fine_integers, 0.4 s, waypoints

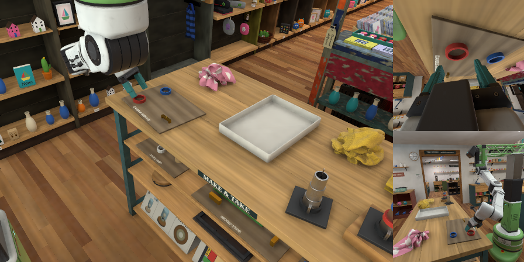R 589 478 61, 28 -50 -82, 87 50 0, 74. Base. Camera 86 -628 757, 48 63 -61, 82 -58 4
58895,47766,6052,12936,22361,-4125,7428,0,0,0

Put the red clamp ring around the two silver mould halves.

58976,47772,2825,12938,22369,-4111,7428,3,1,0
